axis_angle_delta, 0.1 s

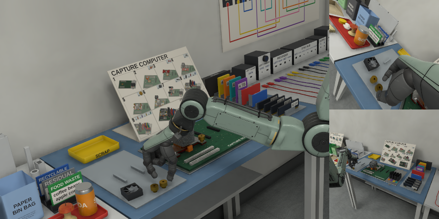R 535 346 851, 0 0 -100, 93 36 0, 19, tips 19 30 148, 20 83 150, 8 52 89, -14 49 79. Base. Camera -389 1007 1493, 74 -56 -36, -63 -76 -11

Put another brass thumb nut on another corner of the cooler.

position: -0.1 -0.1 -1.7; gripper: 1.9; thumb: 0.0 0.0 0.0; index: 0.0 0.0 0.0; middle: 0.0 0.0 0.0; ring: 0.0 0.0 0.0
base: 0.0 0.0 0.0
